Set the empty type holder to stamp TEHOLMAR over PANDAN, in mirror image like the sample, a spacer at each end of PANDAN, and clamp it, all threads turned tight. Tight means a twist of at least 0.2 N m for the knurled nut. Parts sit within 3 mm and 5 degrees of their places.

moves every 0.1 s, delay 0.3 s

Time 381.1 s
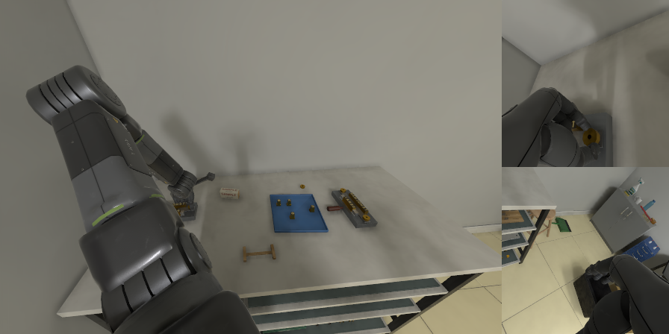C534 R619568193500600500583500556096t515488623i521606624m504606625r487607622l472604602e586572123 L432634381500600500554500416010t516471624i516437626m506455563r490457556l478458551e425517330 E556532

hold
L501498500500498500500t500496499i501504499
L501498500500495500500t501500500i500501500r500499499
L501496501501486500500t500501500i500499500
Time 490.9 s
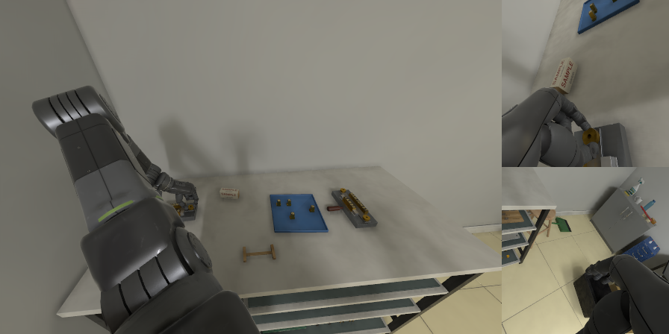C534 R619568193500600500583500556096t515488623i521606624m504606625r487607622l472604602e586572123 L432635381501600500411500455008t515469624i515438625m506455563r490457556l478458551e421524331 E556532

L501498501500510501500e511501510
L501497501500513500500
L500497501500514500500e509504510
L500498501500515500500
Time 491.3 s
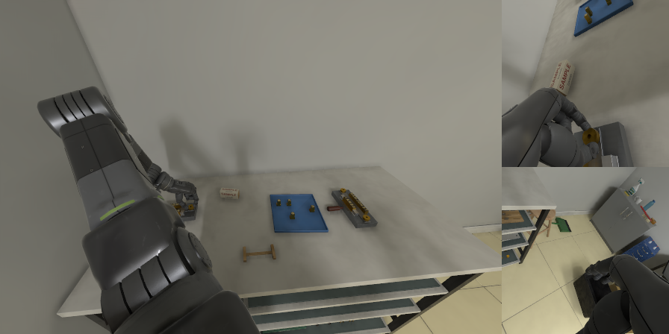C534 R619568193501600500583500556096t515488623i521606624m504606625r487607622l472604602e586572123 L432635381500600500408500462008t515469624i515438625m506455563r490457556l478458551e423524333 E556532

L500498501500515500500e509504509
L501497501501514500500
L501498501500509500500e507502506
hold
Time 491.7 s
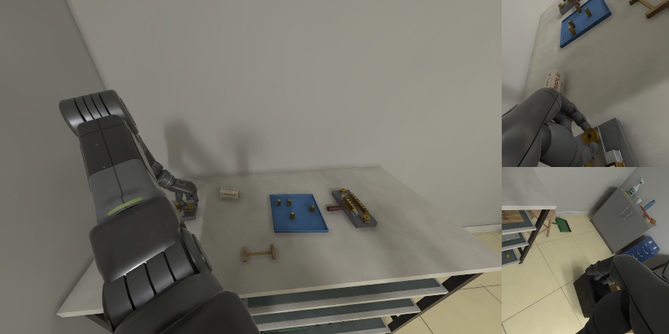C534 R619568193500600500583500556096t515488623i521606624m504606625r487607622l472604602e586572123 L432635381501600499402500481008t515469624i515438625m506455563r490457556l478458551e426527337 E556532

hold
hold
L500496501501499500500t500483495i503517494
L500494501501496500500t500499500i500501500
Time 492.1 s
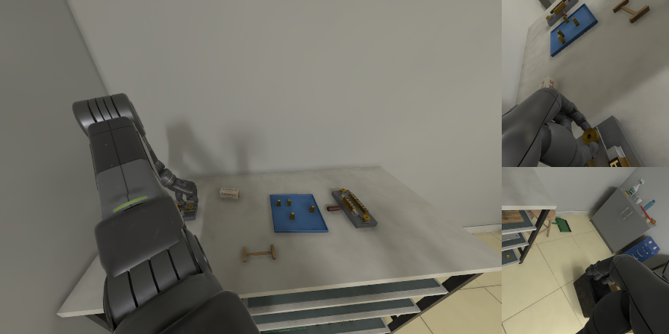C534 R619568193501600500583500556096t515488623i521606624m504606625r487607622l472604602e586573123 L432635381501600499401500489008t515469624i515438625m506455563r490457556l478458551e428528339 E556532

L501493501500488501500t500501500i500499500
L501493501500479501500t500502500i500499500
L501495499500468500500t500502499i500499499
L501497499500459500500t500503500i500498500
L501498500500454500500t500505500i500496500m500502503r500501504l501502503
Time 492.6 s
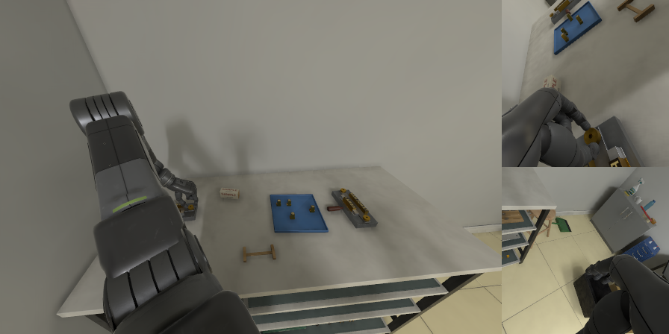C534 R619568193500600500583500556096t515488623i521606624m504606625r487607622l472604602e586573123 L432633381500600500402500479010t515470624i515435626m506455563r490457556l478458551e428524337 E556532

L501498500500454500500m500501504l500501503
L501500499500462500500m500501507r500502507l501503504
L501501499500472501500i500499500m500501507l501501505
L501504500500482501500m500500505r500499503l500500503
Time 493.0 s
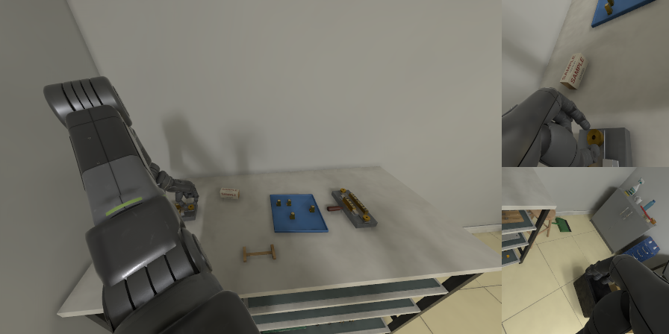C534 R619568193500600500583500556096t515488623i521606624m504606625r487607622l472604602e586572123 L432633382501600500428500430015t515474624i515433625m506456564r490458558l478459552e424518330 E556532

L501505500500489500500m500501503r500500502l500500503
L501504500500495500500m500500502r500500502
Lm500500502l501501502
hold
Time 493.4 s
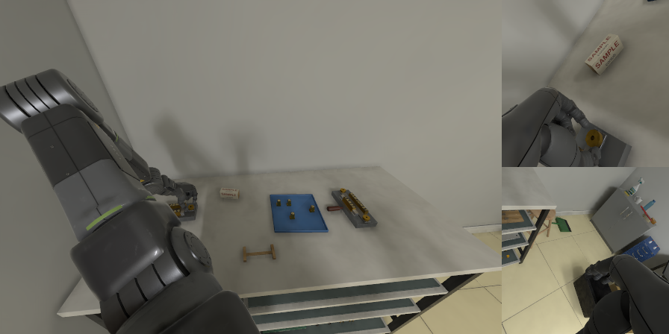C534 R619568193500600500583500556096t515488623i521606624m504606625r487607622l472604602e586572123 L432634381500600500457500410017t515476624i515431626m506457572r490459564l478460557e415519322 E556532

Lr500501501
hold
hold
L501500500
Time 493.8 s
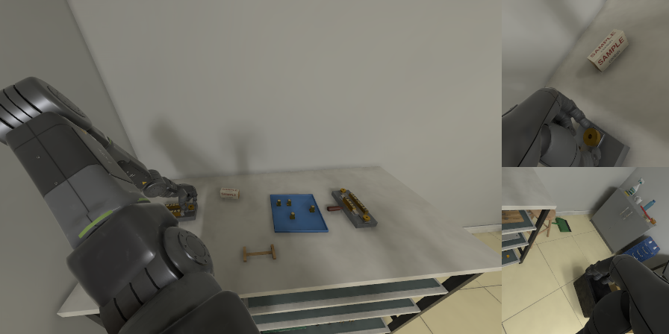C534 R619568193500600500583500556096t515488623i521606624m504606625r487607622l472604602e586572123 L432634381500600500460500408017t515476624i515431626m507457574r490459565l479461559e414521321 E556532

L501501500500500501500
hold
hold
hold
hold
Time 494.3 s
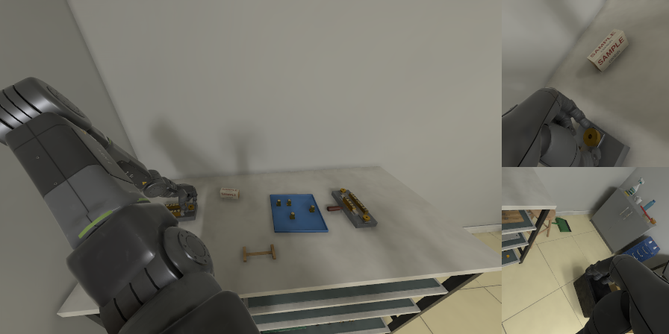C534 R619568193500600500583500556096t515488623i521606624m504606625r487607622l472604602e586572123 L432635381500600500460500408017t515476624i515431626m507457574r490460566l479461559e413521320 E556532

hold
L501500500
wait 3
Lt500496501i500505500
hold
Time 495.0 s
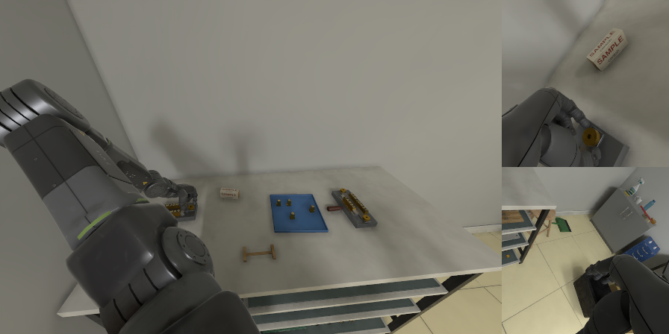C534 R619568193500600500583500556096t515488623i521606624m504606625r487607622l472604602e586572123 L432635381500600500460500408017t515476624i515431626m507457574r490460566l479461559e413521320 E556532

Lt500496500i500506500
Lt499494500i500506500
L501499500500502500500t500498499i500502499
L501499500500504500500t501486496i502514495m500500499r500500498l500499499
L501499501500507500500t503475491i505525490m500500497r500500497l500500498
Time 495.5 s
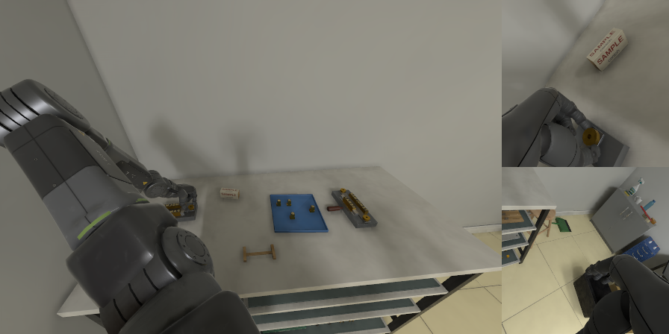C534 R619568193500600500583500556096t515488623i521606624m504606625r487607622l472604602e586572123 L432635381500600500460500408011t515472625i515435626m507457574r490460566l479461559e413521320 E556532

L501499500500507500500t504467486i506533485l501500497
L501499500500505500500m500500497r500500497l501499497
L502499499m500500497r500500497
Lm500500497r500500497l501499498
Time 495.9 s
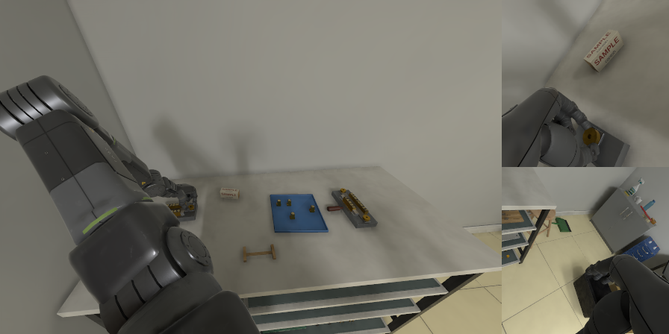C534 R619568193501600500583500556096t515488623i521606624m504606625r487607622l472604602e586572123 L432635381500600500452500412008t515470624i518438625m507457571r490460563l479461557e417520324 E556532

Lm500500497r500500497l500500498
Lm500500497l500500498
L501499500500502500500t505469486m500500497r500499497l500500498
L501499500500504500500
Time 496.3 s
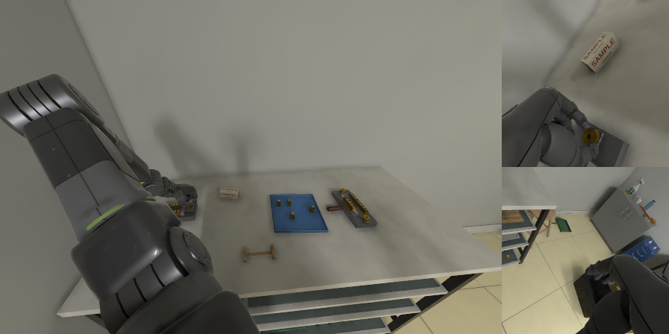C534 R619568193500600500583500556096t515488623i521606624m504606625r487607622l472604602e586572123 L432635381500600500451500413008t515469624i516437625m507457568r490460560l479460554e417520324 E556532

L501499501500508500500m500499497r500499498l500499498
L501499501500513500500
L501499500500516500500
L501499500500517500500t503469487m500499499r500499499l500499499
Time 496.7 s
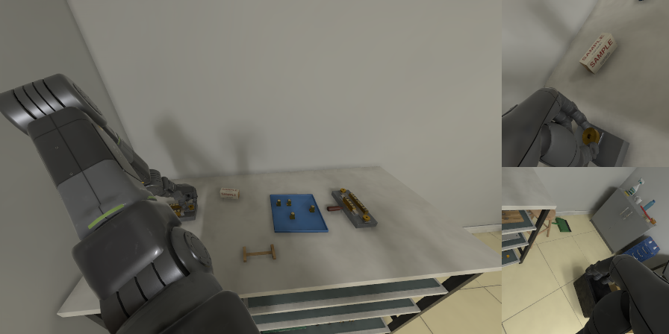C534 R619568193500600500583500556096t515488623i521606624m504606625r487607622l472604602e586572123 L432635381500600500447500415008t516469624i516437625m507456565r490459558l479460552e419519326 E556532

L502499500499517500500
L502499500499517500500
L502499499500518500500t500469487r500498499
L502499499500517500500
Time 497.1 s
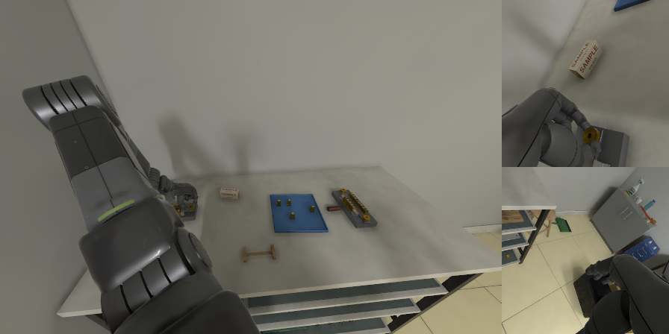C534 R619568193500600500583500556096t515488623i521606624m504606625r487607622l472604602e586572123 L432635381500600500429500429008t519469624i516438625m507455563r490458556l478458551e424520331 E556532

L502499499500515500500
L502499499500511500500
L502499499500508500500t498470487
L502499499500506501500
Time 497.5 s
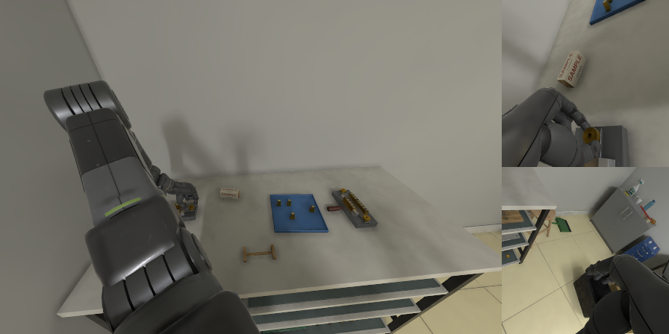C534 R619568193501600500583500556096t515488623i521606624m504606625r487607622l472604602e586572123 L432635381500600500415500447008t519469624i515437625m507455563r490457555l478458550e426522334 E556532

L501499500500498500500
hold
hold
hold
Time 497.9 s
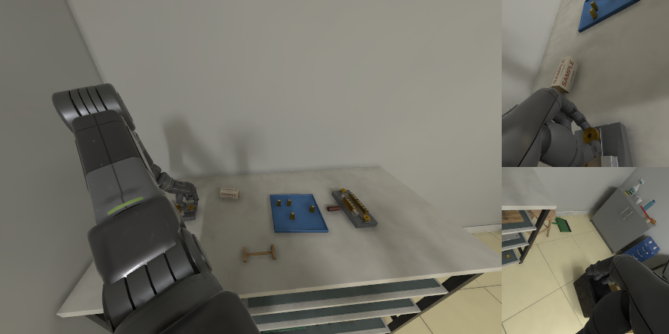C534 R619568193501600500583500556096t515488623i521606624m504606625r487607622l472604602e586573123 L432635381500600500412500453008t519469624i515438625m507455563r490457555l478458550e426523335 E556532

hold
L502498499500503501500t497470487i506532484
L502498499500506501500
L502498499500510501500
L502498499500513500500
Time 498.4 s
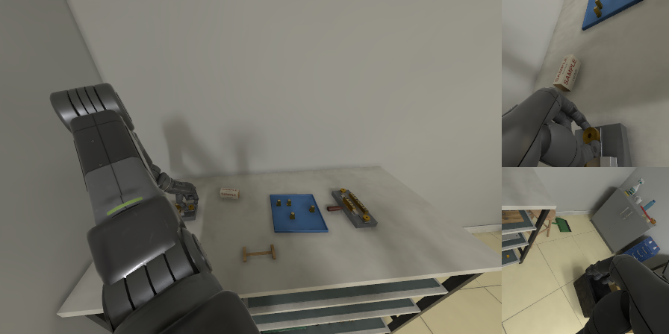C534 R619568193500600500583500556096t515488623i521606624m504606625r487607622l472604602e586573123 L432635381500600500413500451008t519469624i515437625m507455563r490457555l478458550e426523334 E556532

L502498499499515500500
L502498499499515500500
L502498499500511500500
L501499500500499500500t496470487
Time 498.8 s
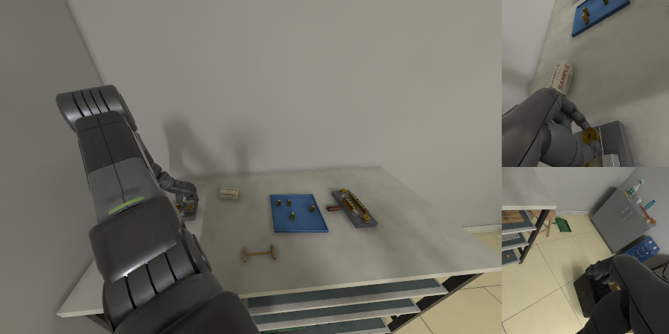C534 R619568193501600500583500556096t515488623i521606624m504606625r487607622l472604602e586572123 L432635381500600500406500466008t518469624i515438625m507455563r490457555l478458550e427524336 E556532

hold
hold
hold
hold
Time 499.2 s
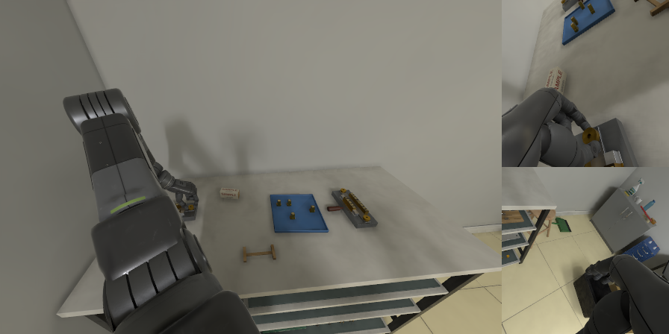C534 R619568193501600500583499556096t515488623i521606624m504606625r487607622l472604602e586573123 L432635381500600500405500469008t517469624i515437625m507455563r490457555l478458550e427525337 E556532

L501498500500504500500
L501497500500506500500
L501497500500508501500
L501498500500509501500
L501498500500510500500
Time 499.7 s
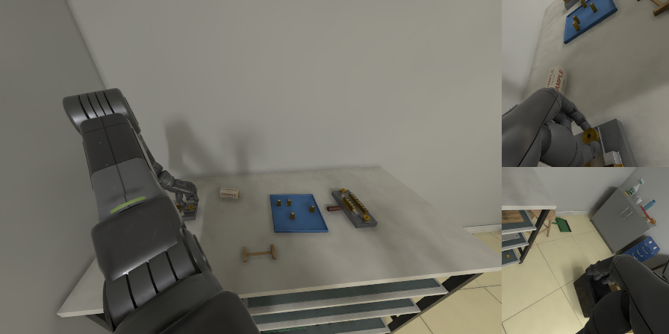C534 R619568193500600500583500556096t515488623i521606624m504606625r487607622l472604602e586572123 L432635381500600500404500473008t518469624i515437625m507455563r490457555l478458550e427526337 E556532

L501498500500509500500t495470487
L501497500500509500500
L501498500500509500500e505502504
L502498500500510500500
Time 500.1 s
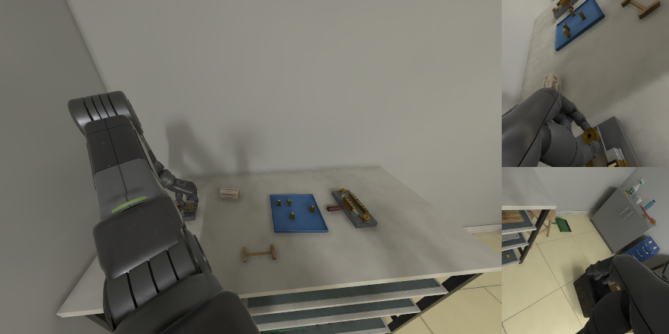C534 R619568193501600500583500556096t515488623i521606624m504606625r487607622l472604602e586572123 L432635381500600500401500484008t518469624i515437625m507455563r490457555l478458550e427527338 E556532

L502498500500509501500e507502506
L501498500500507500500
L501498500500505500500
L501498500500504500500
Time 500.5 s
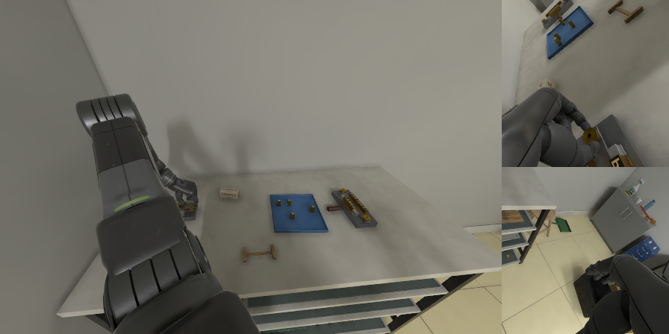C534 R619568193501600500583500556096t515488623i521606624m504606625r487607622l472604602e586573123 L432635381500600500400500496008t518469624i515438625m507455563r490457555l478458550e429528340 E556532

L501498500500504501500
L501498500500504500500
L501498500500503500500
L501498500500502500500t493471487i506533483
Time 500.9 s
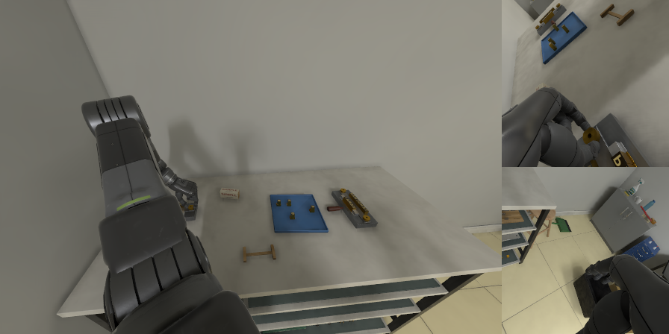C534 R619568193501600500583500556096t515488623i521606624m504606625r487607622l472604602e586573123 L432635381500600500400500501008t518469624i515437625m507455563r490457555l478458550e430529341 E556532

hold
hold
L501498499500504501500
L502498499500506500500e506501504
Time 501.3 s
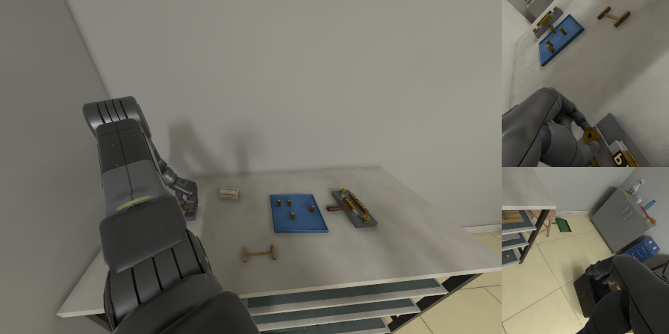C534 R619568193500600500583500556096t515488623i521606624m504606625r487607622l472604602e586573123 L432635381500600500400500503008t518469624i516437625m507455563r490457555l478458550e430530341 E556532

L502498499500507500500
L501498499500506500500
L501498499500506500500
L501498499500506500500e504501503
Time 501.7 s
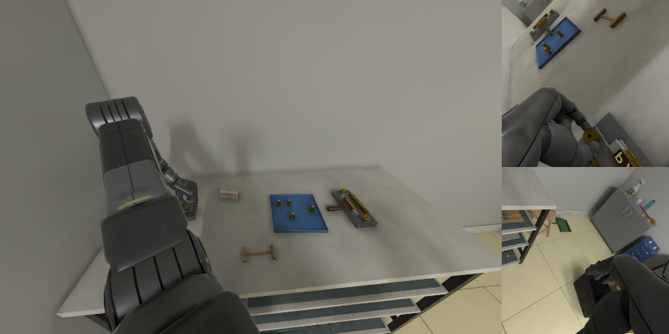C534 R619568193500600500583500556096t515488623i521606624m504606625r487607622l472604602e586573123 L432635381500600500400500510008t517469624i516438625m507455563r490457555l478458550e431530342 E556532

L501498499500506500500
L501498499500505501500
hold
hold
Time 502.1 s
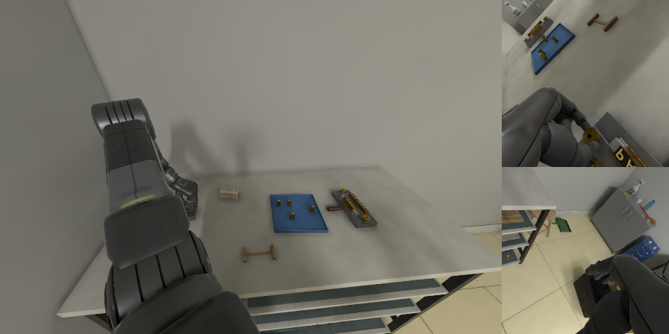C534 R619568193501600500583499556096t515488623i521606624m504606625r487607622l472604602e586573123 L432635381500600500401500515008t517469624i516437625m507455563r490457555l478458550e432531343 E556532

L501497500t497478492i504526489
L501495500t498492498i502509497
Lt500501500i499500500
Lt499501500i498499500
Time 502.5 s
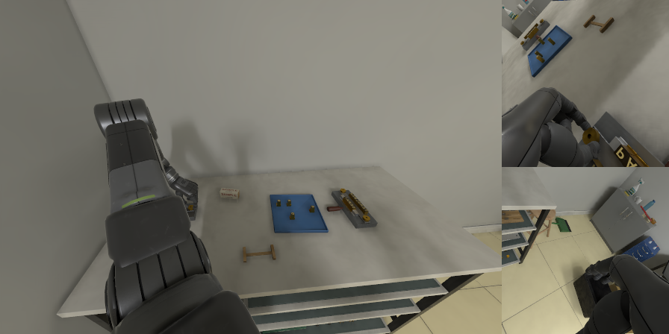C534 R619568193500600500583500556096t515488623i521606624m504606625r487607622l472604602e586573123 L432635381500600500402500517008t517469624i517437625m507455563r490457555l478458550e432531343 E556532

L501497499500501500500t499502500i499499500
Li499499499
Lt499503499i499498499
Li500498499
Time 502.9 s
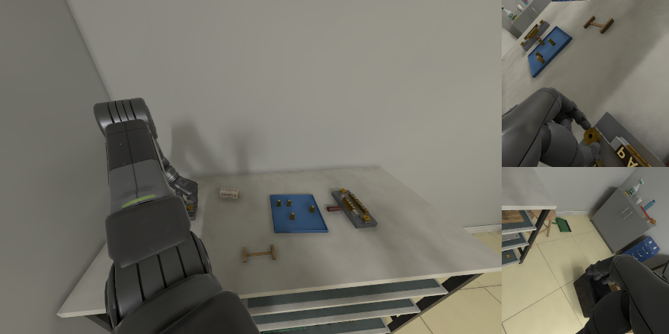C534 R619568193501600500583500556096t515488623i521606624m504606625r487607622l472604602e586573123 L432634381500600500402500518012t518471624i516434626m507455563r490457555l478458550e432530343 E556532

Lt499503500m500500501r500501501l500500501
Li500499501m500501505r500502504l500502504
L502496500t499508501i500493501m500502507l501503504
L502490500t498515501i499487501m500502508r500502506l500501503
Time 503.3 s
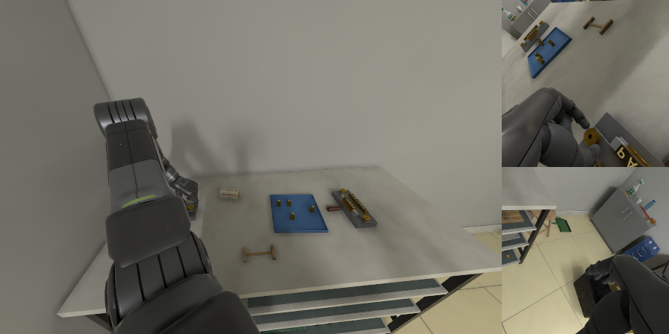C534 R619568193500600500583500556096t515488623i521606624m504606625r487607622l472604602e586573123 L432634381500600500402500518016t517474623i516432625m507455563r490457556l478458551e432530343 E556532

L501481500t498520500i500485500m499500506r500500504l500500502
L500471500t498520499m499500504r500500503l500500502
L501464500t499511499r500500502
L502461500t500499500m500500502r500500502l501500502
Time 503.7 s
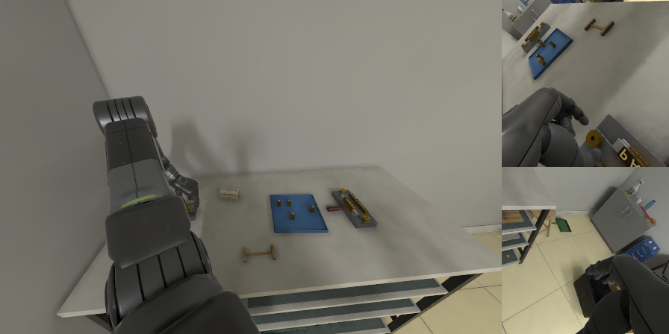C534 R619569193500600500583500556096t515488623i521606624m504606625r487607622l472604602e586573123 L433631381500600500402500519032t515485625i515420626m506457572r490459562l478460555e433528342 E556532

L501461500e516478494
L501461500t501495501r500500502l500500502e518479495
L502464500l500500502e515481494
L502467500t500499500
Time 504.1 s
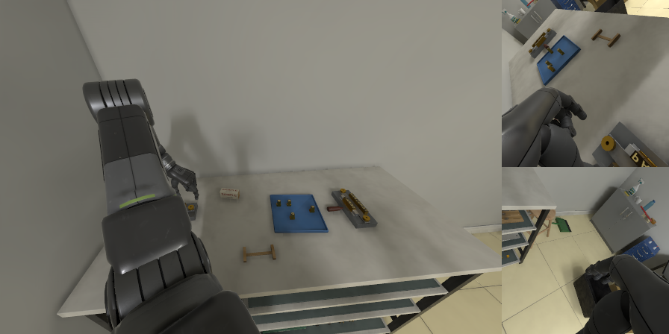C534 R619568193501600500583500556096t515488623i521606624m504606625r487607622l472604602e586573123 L432616381500600501402500518042t515493624i515415626m506457574r490459564l479460557e437519339 E556532

L501476500
L501486500l501501501
hold
hold
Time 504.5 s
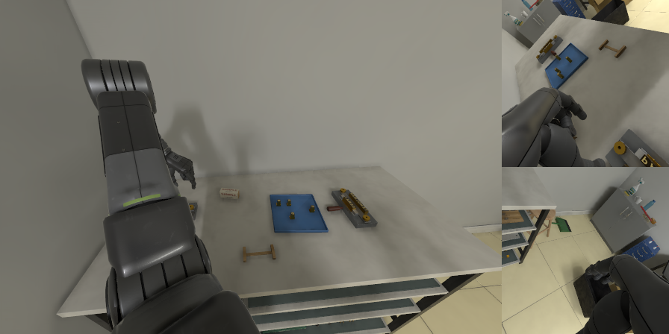C534 R619568193500600500583500556096t515488623i521606624m504606625r487607622l472604602e586573123 L432604381500600501402500519040t515491624i515415626m506457575r490459566l478460559e441512337 E556532

hold
hold
hold
hold
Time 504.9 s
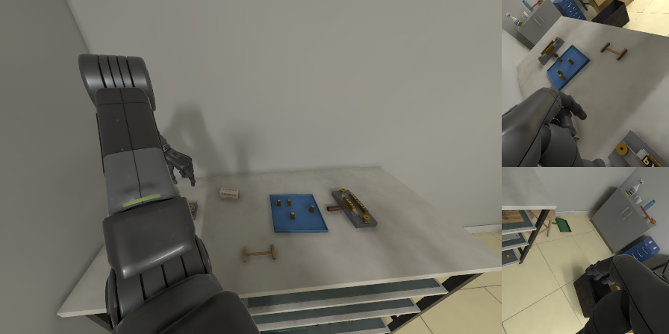C534 R619568193500600500583500556096t515488623i521606624m504606625r487607622l472604602e586573123 L433603381500600500402500518040t515491624i515415626m506457575r490459566l479461560e441511336 E556532

L501499500
hold
hold
hold
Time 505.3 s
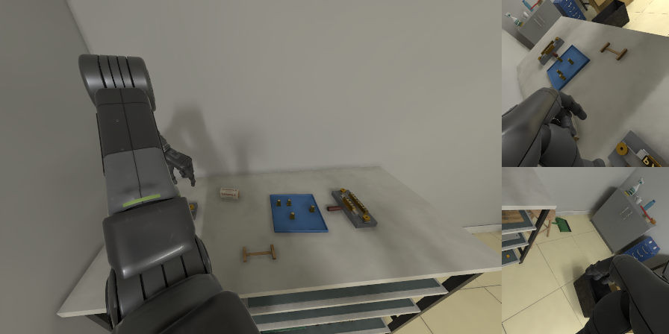C534 R619568193500600500583500556096t515488623i521606624m504606625r487607622l472604602e586573123 L432603381500600500402500518040t515491624i515415626m506457575r490459566l479461560e441511336 E556532

hold
hold
hold
hold
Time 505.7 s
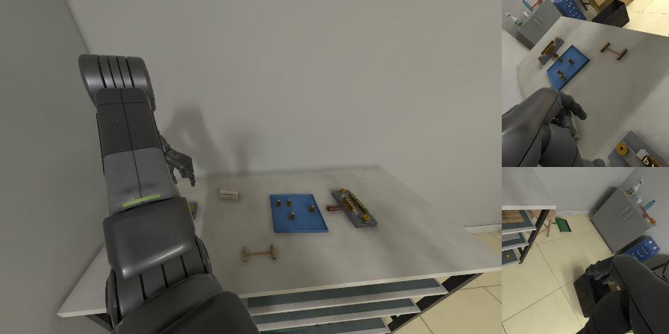C534 R619568193500600500583500556096t515488623i521606624m504606625r487607622l472604602e586573123 L432603381500600500402500518040t515491624i515415626m506457575r490459566l479461560e441511336 E556532

done
